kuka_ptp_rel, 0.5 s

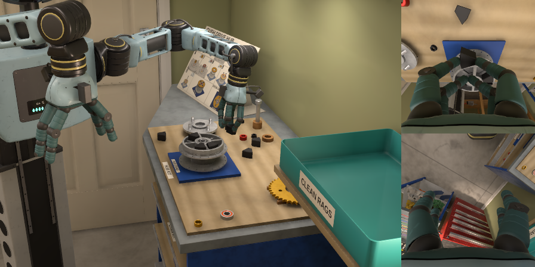R joints 132 17 -125 49 -48 102 114, 560 -191 372, 0 0 -100, 0 100 0, 112, tips 19 -66 131, 19 66 131, -19 66 131, -19 -66 131. L joints 76 102 -77 108 -77 93 -24, 328 468 136, -10 -17 -98, 86 -51 0, 24, tips 18 19 130, 19 -21 131, -19 -7 127, -19 7 127. Torso joints 718. Base. Camera 1347 -639 785, -65 64 -41, 70 72 0

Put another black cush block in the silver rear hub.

R: PTP_REL {A1 -0.21, A2 -0.28, A3 0.00, A4 -0.45, A5 0.00, A6 0.09, A7 -0.11}
L: PTP_REL {A1 0.81, A2 6.57, A3 0.18, A4 13.76, A5 0.90, A6 0.82, A7 -7.72}
L: GRIP(8.7)
